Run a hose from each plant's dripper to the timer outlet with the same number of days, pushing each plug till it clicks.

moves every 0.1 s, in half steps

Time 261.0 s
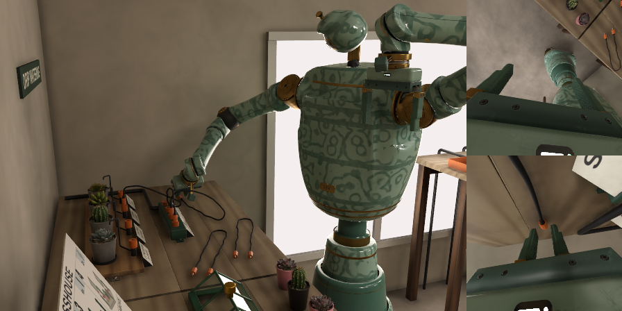C515 R443651667468571563411500454026e490579689 L583551498499600500436500577110e655507495

R497520505
R499510502
R501504502
hold
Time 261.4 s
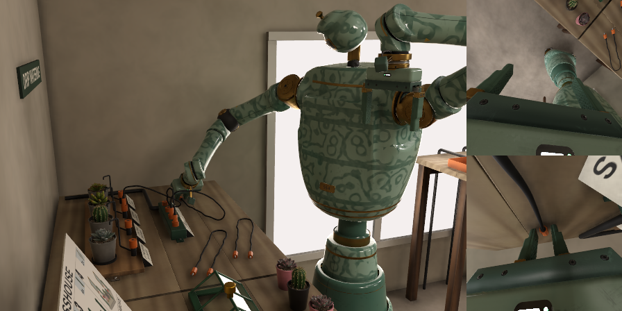C515 R442654668468571563411500454026e491580689 L583551498499600500436500577110e655507495

hold
R500498500500500500475
hold
hold
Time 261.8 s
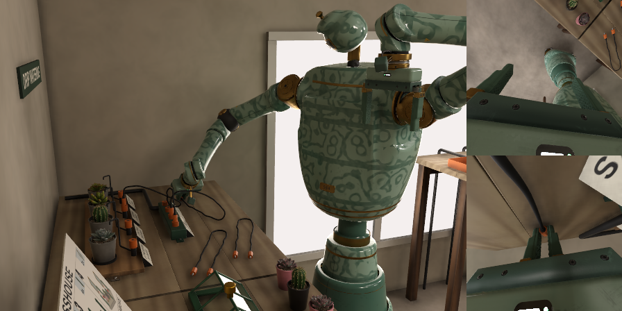C515 R442654668468571563411500454013e491580689 L583551498499600500436500577110e655507495

hold
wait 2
R498492501498502501500
R496480499494506502500
R493468496485512504500
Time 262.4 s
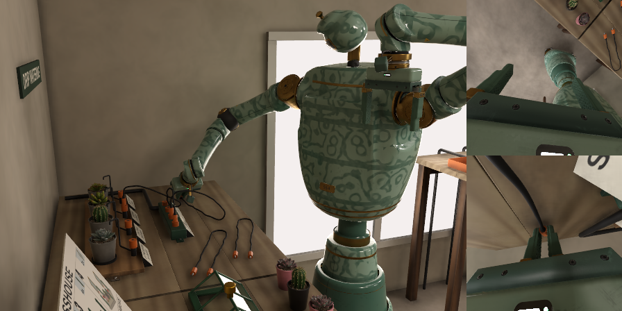C515 R442652668468572562410498456013e490579689 L583551498499600500436500577110e655507496

R490460493477518507500
R481456493467524510500
R474456491460528512500
R469458488458530512500
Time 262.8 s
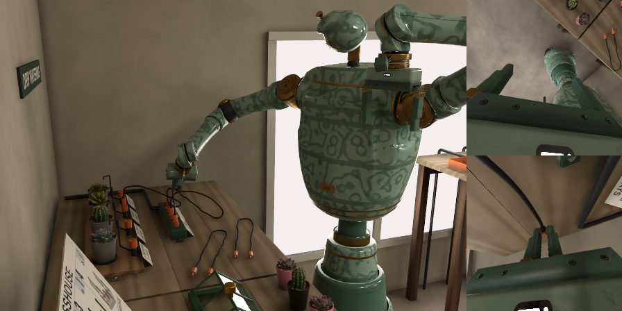C515 R438643666472583549405483474013e490570695 L583551498499600500436500577110e655507496

R466462485458530512500
R460464485458532512500
R456466484458532512500
R454470484456530513500
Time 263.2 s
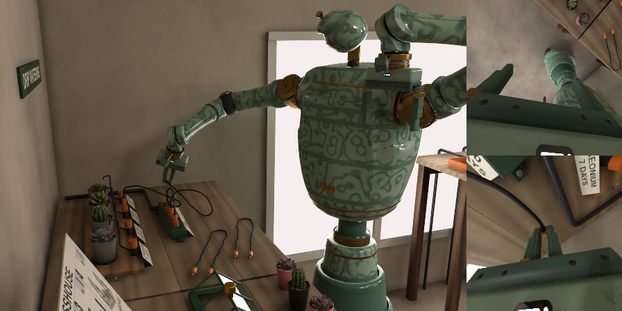C515 R429635663473592528405470505013e491564698 L583551498499600500436500577110e655507495

R454472484456530513500
R451476483458530512500
R449478482458532514500
R446480480458532514500
